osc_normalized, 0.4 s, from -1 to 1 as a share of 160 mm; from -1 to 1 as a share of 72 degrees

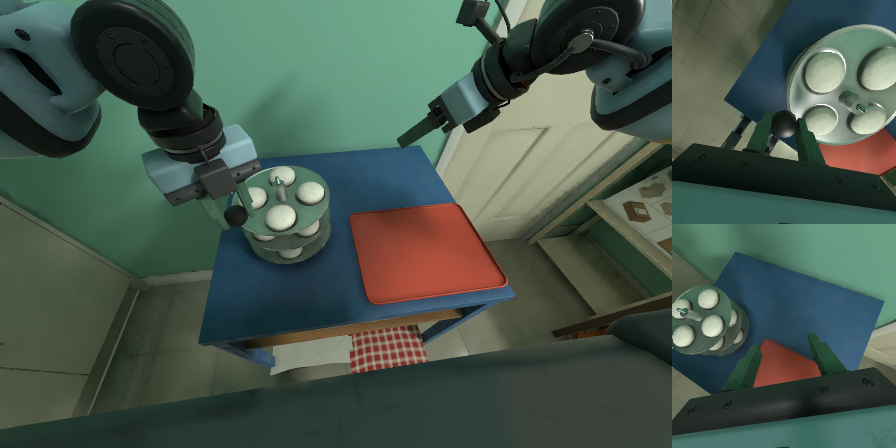R 556 -201 1034, 48 37 -80, 62 -79 1, 66. L 447 116 982, -1 0 -100, 48 -88 0, 32. Base. Camera 205 -10 1249, 60 -8 -79, -13 -99 0

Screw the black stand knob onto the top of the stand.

[0.000, 0.000, 0.000, 0.000, 0.000, 0.000, -0.19, 0.229, -0.174, 0.273, 0.004, -0.004, 0.218, 1.00, 0.000, 0.000, 0.000]
